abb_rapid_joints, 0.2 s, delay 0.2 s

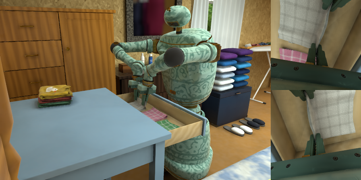R joints 106 31 -115 129 87 -79 37, 400 -88 751, 12 10 -99, 99 -1 12, 4. L joints 108 14 -116 119 91 -75 41, 405 12 750, 13 -10 -99, -99 0 -13, 4. Torso joints 193. Base. Camera 1048 1002 1204, -48 -82 -30, -86 51 -1
T_ROB_R: MoveAbsJ [105.9,31.0,-115.0,129.2,87.4,-78.6,36.6], vmax, fine, tool0;
T_ROB_R: g_MoveTo 4.0;
T_ROB_L: MoveAbsJ [108.4,14.4,-115.6,119.4,91.3,-75.3,41.1], vmax, fine, tool0;
T_ROB_L: g_MoveTo 4.3;
Set_torso [192.6];
Set_base [0.0,0.0,0.0];

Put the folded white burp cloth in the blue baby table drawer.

T_ROB_R: MoveAbsJ [104.6,30.6,-115.5,129.5,87.6,-78.1,36.9], vmax, fine, tool0;
T_ROB_R: g_MoveTo 0.0;
T_ROB_L: MoveAbsJ [107.2,14.1,-116.1,119.8,91.5,-74.8,40.9], vmax, fine, tool0;
T_ROB_L: g_MoveTo 4.1;
